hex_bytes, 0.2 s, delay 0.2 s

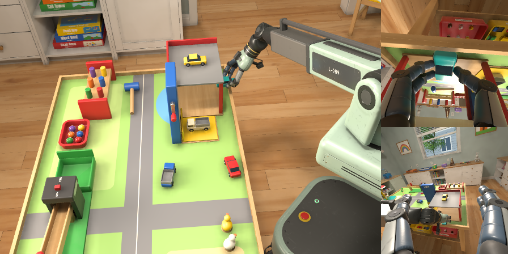R 289 636 1346, -95 12 -30, -29 13 95, 126, tips 0 -75 146, 12 74 147, -12 74 147. L 104 993 1222, -52 85 -1, 6 3 -100, 34, tips 0 26 145, 12 -26 146, -12 -24 147. Camera 1681, -3 71 70, 100 4 0

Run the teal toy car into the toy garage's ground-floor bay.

80080080080080080000080080080080080080080080080079980A8FA8007D1802D908008108028008008008007F3800
